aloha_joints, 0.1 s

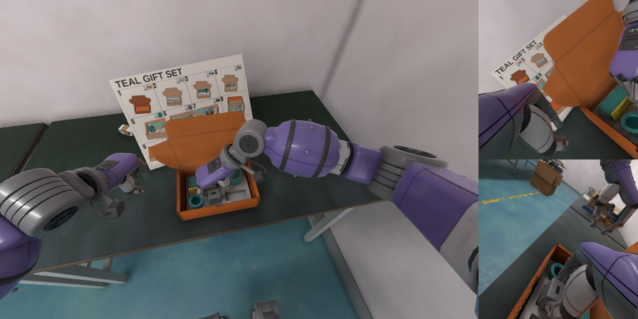R joints 74 34 -71 102 77 -58 -36, 411 10 64, -1 3 -100, -3 100 3, 19, tips 14 23 124, 15 70 125, 7 45 63, -10 43 55. L joints 37 56 -30 135 27 -68 41, 437 180 143, 14 -4 -99, -96 26 -14, 6, tips 15 -32 124, 16 -63 125, 6 -43 74, -10 -40 66. Torso joints 434. Base. Head -11 53. Camera 158 -15 557, 58 -12 -80, -20 -98 0
[0.651, 0.978, -0.515, 2.363, 0.479, -1.185, 0.713, 0.06, 0.015, -0.032, 0.124, 0.016, -0.063, 0.125, 0.006, -0.043, 0.074, -0.010, -0.040, 0.066, 1.284, 0.586, -1.237, 1.776, 1.346, -1.011, -0.627, 0.20, 0.014, 0.023, 0.124, 0.015, 0.070, 0.125, 0.007, 0.045, 0.063, -0.010, 0.043, 0.055, 0.434, 0.000, 0.000, 0.000, -0.200, 0.932]

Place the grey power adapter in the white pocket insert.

[0.650, 0.978, -0.515, 2.363, 0.478, -1.185, 0.714, 0.06, 0.015, -0.032, 0.124, 0.015, -0.062, 0.125, 0.006, -0.043, 0.074, -0.010, -0.040, 0.065, 1.275, 0.583, -1.241, 1.764, 1.341, -1.002, -0.638, 0.04, 0.016, 0.032, 0.123, 0.016, 0.061, 0.123, 0.007, 0.045, 0.063, -0.010, 0.043, 0.055, 0.434, 0.000, 0.000, 0.000, -0.200, 0.930]
